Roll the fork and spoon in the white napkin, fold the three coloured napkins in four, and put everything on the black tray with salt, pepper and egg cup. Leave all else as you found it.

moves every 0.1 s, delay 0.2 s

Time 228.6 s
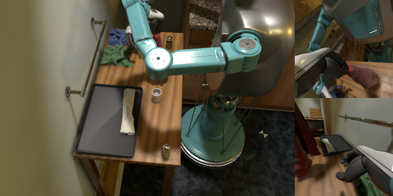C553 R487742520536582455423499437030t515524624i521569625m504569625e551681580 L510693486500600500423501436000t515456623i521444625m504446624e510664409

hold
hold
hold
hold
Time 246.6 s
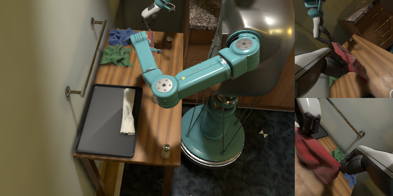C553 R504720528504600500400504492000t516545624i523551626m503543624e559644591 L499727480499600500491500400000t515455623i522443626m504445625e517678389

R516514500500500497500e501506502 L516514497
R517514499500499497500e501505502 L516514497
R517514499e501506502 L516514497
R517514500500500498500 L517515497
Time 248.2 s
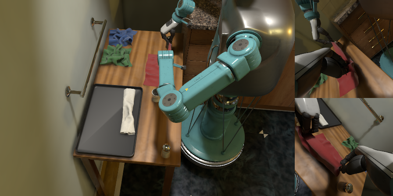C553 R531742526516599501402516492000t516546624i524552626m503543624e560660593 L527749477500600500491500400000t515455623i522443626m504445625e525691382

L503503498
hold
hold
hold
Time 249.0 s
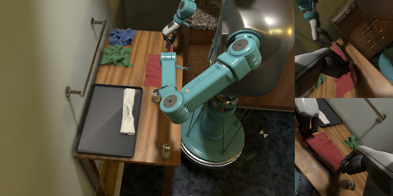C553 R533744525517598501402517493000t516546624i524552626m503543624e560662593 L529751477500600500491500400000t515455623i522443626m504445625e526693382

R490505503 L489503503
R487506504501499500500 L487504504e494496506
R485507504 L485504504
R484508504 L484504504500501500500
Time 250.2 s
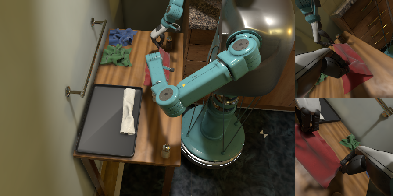C553 R517752529518598502402518492000t516546624i523552626m503543624e556664590 L513757481500600500490500401000t515455623i521443626m504446625e522692389

R487512503 L488509503t501492497
R488512502 L489510502
R489513502 L489510502
R489514502 L489510502
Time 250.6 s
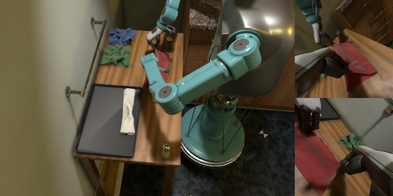C553 R511758531518598502402518492000t516546624i523552626m503543624e554666587 L508761483500600500490500401000t515455623i521443626m504446625e521694393

R489514503 L489510502
R490514502 L490511502
R492515501 L492512501
R494514501 L494512501
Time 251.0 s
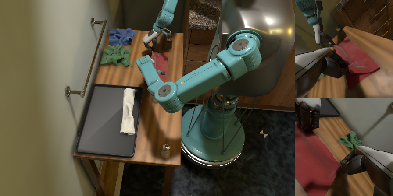C553 R507763532518598502402518492000t516546624i523552626m503543624e553669586 L504764483500600500490500401000t515455623i521443626m504446625e521695395

R496512501e496506495 L495510500
R497509500e496504495 L496507500
R498506500 L497505500
hold
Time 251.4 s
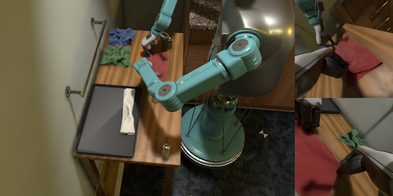C553 R505769532518598502402518492000t516546624i523552626m503543624e551673583 L501769484500600500490500401000t515455623i521443626m504446625e522697398

hold
R500500500
hold
hold
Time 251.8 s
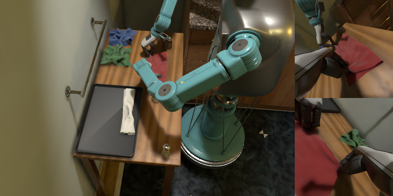C553 R504770532517598502402517492000t516546624i523552626m503543624e551673583 L500770484500600500490500401000t515455623i521443626m504446625e522698399

hold
hold
hold
hold
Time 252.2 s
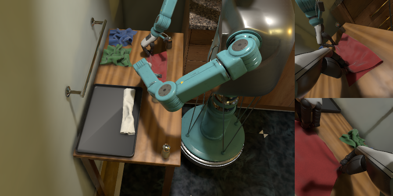C553 R504770532517598502402517492000t516546624i523552626m503543624e551673583 L500770484500600500490500401000t515455623i521443626m504446625e522698399

hold
hold
hold
hold
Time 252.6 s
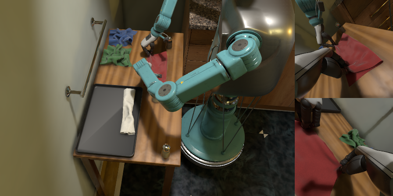C553 R504770532517598502402517492000t516546624i523552626m503543624e551673583 L500770484500600500490500401000t515455623i521443626m504446625e522698399

hold
hold
hold
hold
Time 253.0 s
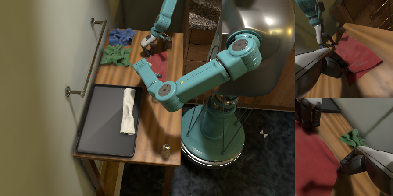C553 R504770532517598502402517492000t516546624i523552626m503543624e551673583 L500770484500600500490500401000t515455623i521443626m504446625e522698399

L500501500
L500503500
L500504500
L500503500
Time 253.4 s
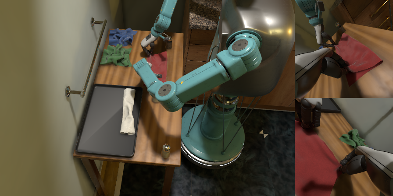C553 R504770532517598502402517492000t516546624i523552626m503543624e551673583 L500770484500600500490500401000t515455623i521443626m504446625e522698399

L500501499t501494498i499508497m500502499
L500500495t501501499i500503498m500499499
L499500493t500507501i500499499m500496500
L499500494t500515502i500493500m500490501
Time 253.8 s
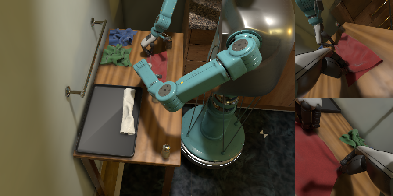C553 R504770532517598502402517492000t516546624i523552626m503543624e551673583 L501771484500600500490500401000t515455623i521443626m504446625e522699399

L500500496t500510501i500497500m500495500
L500499497t500511501i500492501m500492500
L500500497t500504500i500497500m500498500
L500500497t500508500i500492500m500493500
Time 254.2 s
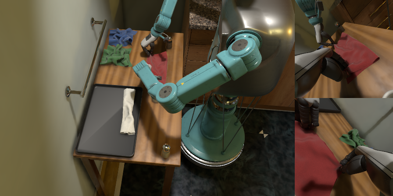C553 R504770532517598502402517492000t516546624i523552626m503543624e551673583 L500771481500600500490500401014t515468624i521439625m504438625e523698397

L500500497t500503500i500497500m500497500
L500500497t500508500i500493500m500493500
L500500497t500503500i500498500m500497500
Lt501506500i500494500m500494500
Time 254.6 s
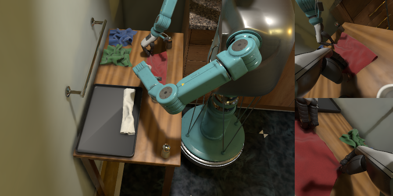C553 R504770532517598502402517492000t516546624i523552626m503543624e551673583 L500771480500600500490500401027t515474624i521432625m504432625e523698396

L499500499
hold
hold
Lt500501500
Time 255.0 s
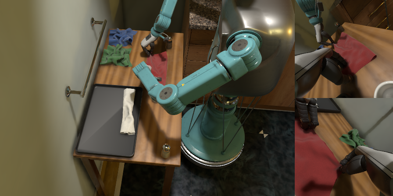C553 R504770532517598502402517492000t516546624i523552626m503543624e551673583 L500771479500600500490500401039t515480624i521426626m504426625e523698395

hold
hold
hold
hold
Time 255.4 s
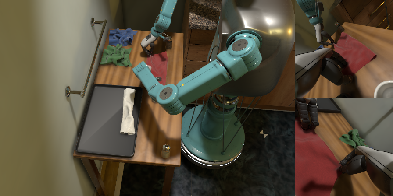C553 R504770532517598502402517492000t516546624i523552626m503543624e551673583 L500771479500600500490500401040t515481624i521425626m504425625e523698395

R499500500t502522489i495481491m501496497
Rt501513495i496487495m501500499 L500499500
R499500500t500497499i497499498m501511502 L500497500
R498500500t500497501i499499499m501508502 L500496500
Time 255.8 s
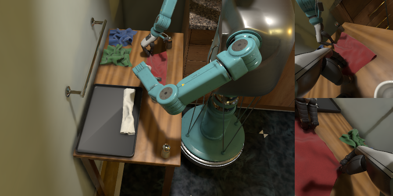C553 R504770532517598502402518492000t516546624i524552626m503543623e550673583 L500771479500600500490500401040t515481624i521425626m504425625e523698395

Rt500491501i500505499m501510502 L500495500500499499500
R498499500t501495501i500504499m500508502 L500495500
R498498501500501500500t501491500i499510497m500512500 L500494500
R497496501t501498500i499503500m500503500 L500493500
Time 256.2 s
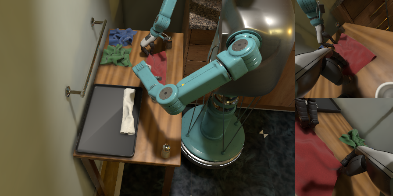C553 R503770532517598502402518492000t514539625i522553626m504553625e550673582 L500769479501600500491500400040t515481624i521425626m504425625e523698395

R497494500t500495500i500506501m500505500 L500490499
R496491500 L500488500
R497488500t500492500i500508500m500508500 L501487500
R499486500t500499500i500501500m500501500 L502488500
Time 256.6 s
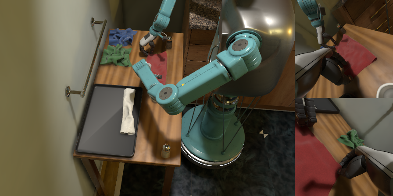C553 R502768532517598502402518493011t515534625i521560625m504560625e550672582 L500766479501600500491500400040t515481624i521425626m504425625e522696394

R500485500t500495500i500505500m500505500 L503489500
R500484501t500498500i500501500m500501500 L503489500
R500483500t500492500i500507500m500507500e501486503 L504489500
R500483500t500499500i500501500m500501500e500486502 L504489500
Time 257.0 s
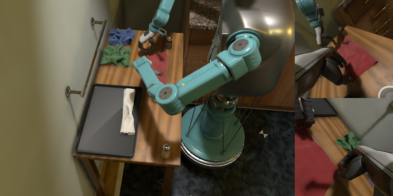C553 R502762532517598502402517493021t515529625i521565626m504565626e550669583 L501761479501600500491500400040t515481624i521425626m504425625e522694392

R500487500t500494500i500506500m500505500 L503491499
R500491500t500494500i500506500m500506500 L502494499
hold
R500498500m500503500
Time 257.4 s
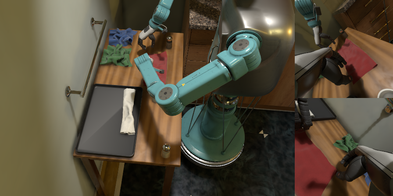C553 R502756532517598502402517493031t515524625i521570626m504570626e551664585 L502756479501600500491500400040t515481624i521425626m504425625e521692390

hold
hold
hold
L502500503500500501500
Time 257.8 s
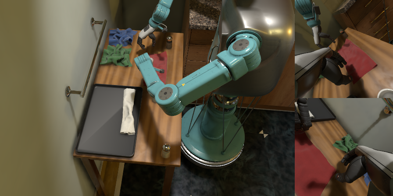C553 R502755532517598502402518493040t515519625i521575626m504574626e551663585 L502756479501600500491500400040t515481624i521425626m504425625e521692390

L503501507500500502500t500501500i500499500m500499500
L506503513501500503500
L508506519501500503500t500502500i500498500m500498500
L510507524501500504500
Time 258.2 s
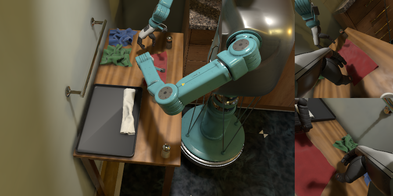C553 R502755532517598502402518493040t515519625i521575626m504574626e551663585 L503756481499600500491500400041t515481624i521425626m504425625e521692391

L511508526500500505500t500502500i500498500m500498500
L513508527500500506500e498507521
L512508527501500506500t500502500i500498500m500498500
L510508524501500505500i500499500
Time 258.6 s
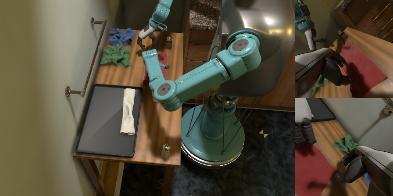C553 R502755532518598502402518493040t515519625i521575626m504574626e551663585 L507759491493600500491500400045t515483624i521423626m504423625e521695397

L509511520501500503500
L508513516500501502500
L506513513
L504512510
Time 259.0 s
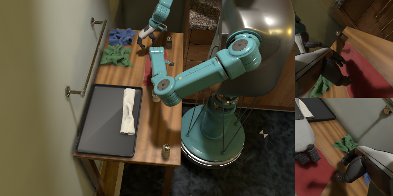C553 R502755532517598502402518493040t515519625i521575626m504574626e551663585 L511764500487599501491500400048t515484624i521422626m504421625e521699406

L503511507
L502508505
L502505503
hold
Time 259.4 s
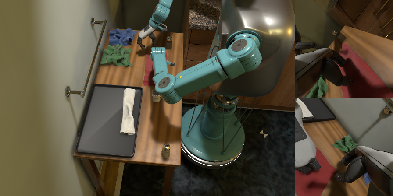C553 R502755532517598502402518493040t515519625i521575626m504574626e551663585 L513768504486599501490500401048t515484624i521422626m504421625e523702411

L500501500
hold
hold
hold
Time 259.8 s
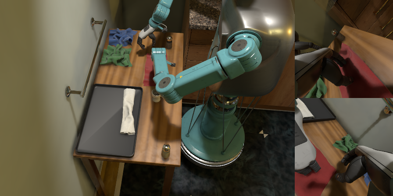C553 R502755532517598502402518493040t515519625i521575626m504574626e551663585 L513769505486599501490500401048t515484624i521422626m504421625e523703412

L500502500
L499506500
L499508500
L500506500
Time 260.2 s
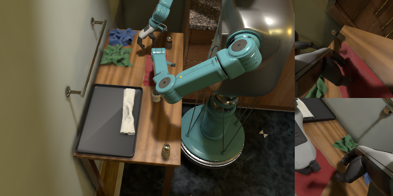C553 R502755532517598502402518493040t515519625i521575626m504574626e551663585 L513770505486599501490500401048t515484624i521422626m504421625e523703412

L500505500
hold
L499504499t500498500i500501500m500501500
L499503498t500493500i500503500m500502500
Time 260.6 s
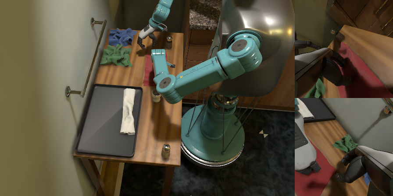C553 R502755532517598502402518493040t515519625i521575626m504574626e551663585 L513771505486599502490501401047t515484624i521424625m504421625e524704412

Lt501489499i500506500m500504499
Lm500504499
Lt501488498i500509499m500506499
Lt500493499
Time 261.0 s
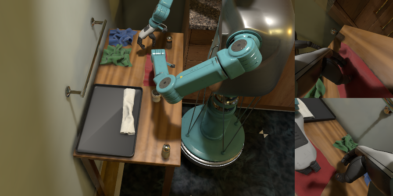C553 R502755532517598502402518493040t515519625i521575626m504574626e551663585 L513771505486599502490501401037t516477624i521426625m504424625e524704412

Lt500494499i500507499m500504500
L500503499t500498500m500503500
L500503499t500497500i500504500m500503500
L500504499t500499500m500503500
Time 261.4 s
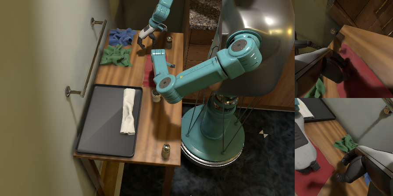C553 R502755532517598502402518493040t515519625i521575626m504574626e551663585 L513771505486599502490501401022t516468623i521434624m504429624e524704412

Lt500494498i500505499m500504499
Lt500495499m500504500
Lt500491497i500507498m500505499
Lt500493498
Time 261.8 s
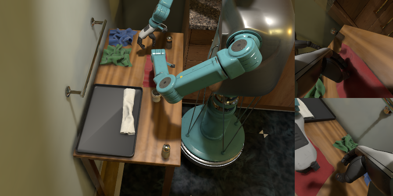C553 R502755532517598502402518493040t515519625i521575626m504574626e551663585 L513772505486599502490501401014t516465622i521438624m504434624e524704412

Lt501488496i500509498m501505499
Lt501492497
Lt500495499m500503500
L500500500500500500500t499512505i500492503m500496502
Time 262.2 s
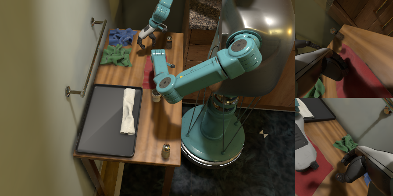C553 R502755532517598502402518493040t515519625i521575626m504574626e551663585 L513772505486599502490500401000t517455619i521445622m504439623e524704412

Lt499505503i500496502m500498501
Lt501495499i500502500m500502500
Lt501486495i500507498m500506498
hold
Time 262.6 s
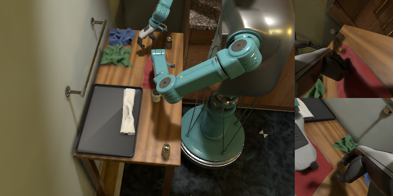C553 R502755532517598502402518493040t515519625i521575626m504574626e551663585 L513772505486599502490500401006t516461623i521443623m504438624e524704412

Lt499514504i500492503m500496502
Lt499513504m500496502
L500500499i500491503m500497502
L500498499t500505501i500491503
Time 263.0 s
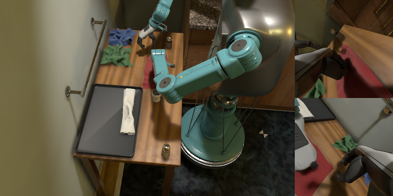C553 R502755532517598502402518493040t515519625i521575626m504574626e551663585 L513772505486599502490500401002t515460622i521444623m504441624e524704412

L500496500
L499494500t500504500i501492501m500497500
L499495499500500499500t500503500i501497500
L500497498500500498500i500501499
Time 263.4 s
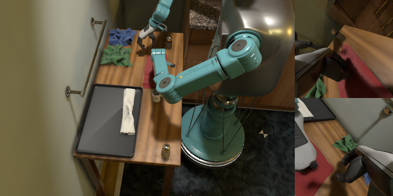C553 R502755532518598502402518493040t515519625i521575626m504574626e551663585 L513770505486599502490500401015t515467624i521435627m504439625e524704412

L500499497500500498500t500504500i500501499m500496500
L499499497500500498500
L499499497501500497500t500505500i500497499m500495500
L499499497t500503500i500498500m500498500
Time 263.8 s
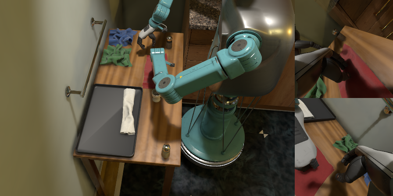C553 R502755532517598502402518493040t515519625i521575626m504574626e551663585 L513769504488599502490500401022t515471624i521434626m504435625e523703411

L499500496500500498500t500506500i500494500m500495500
L499500497500500498500t500503500i500497500m500497500
L499500497500500497500t501506500i500494500m500494500
L499499497t501502500i500498500m500498500
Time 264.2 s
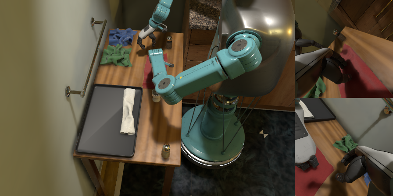C553 R502755532517598502402518493040t515519625i521575626m504574626e551663585 L513769503492600502490501401031t515476624i521430625m504430625e523702410

L499499497500500498500t500507500i500494500m500494500
L500500497500500498500t500503500i500498500m500498500
L499500496500500497500t500507500i500493500m500493500
L499500496501500497500t500502500i500498500m500498500
